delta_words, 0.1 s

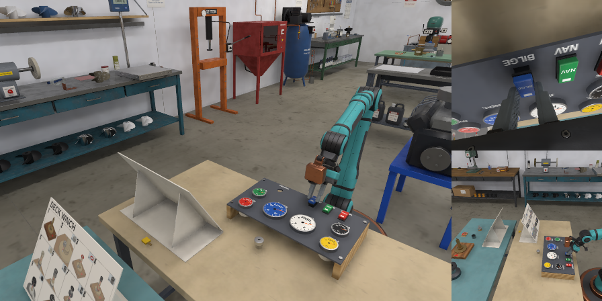R 334 659 922, -34 86 -37, 75 1 -67, 23. Base. Camera 1603, -1 44 90, 100 1 0

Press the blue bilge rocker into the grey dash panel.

R down 7 close 22 B500500500
